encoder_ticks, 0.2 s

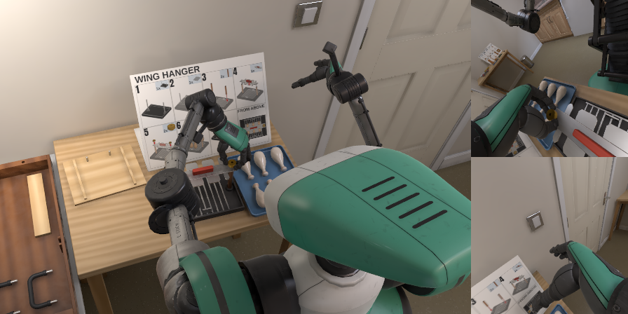R joints 36 28 -9 114 10 -87 89, 595 -271 340, 66 40 -64, 51 -86 0, 96, tips 15 -12 123, 21 106 124, 4 106 125, -13 107 122, -28 104 102. L joints 76 0 -72 35 103 -88 -93, 521 -38 130, 1 0 -100, 57 82 1, 17, tips 16 -30 124, 24 -61 125, 6 -62 125, -10 -42 56, -22 -41 51. Torso joints 359. Base. Camera -262 342 1166, 58 -29 -76, -36 -93 8
2453,2366,1951,3340,2165,1055,3065,96,15,-12,123,21,106,124,4,106,125,-13,107,122,-28,104,102,2915,2052,1227,2450,3222,1043,991,17,16,-30,124,24,-61,125,6,-62,125,-10,-42,56,-22,-41,51,359,0,0,2048

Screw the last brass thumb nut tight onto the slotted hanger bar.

2452,2367,1953,3338,2167,1057,3064,96,15,-12,123,21,106,124,4,106,125,-13,107,122,-28,104,102,2917,2041,1228,2436,3223,1042,986,2,14,-41,121,23,-56,124,6,-59,124,-10,-42,56,-21,-41,51,359,0,0,2048
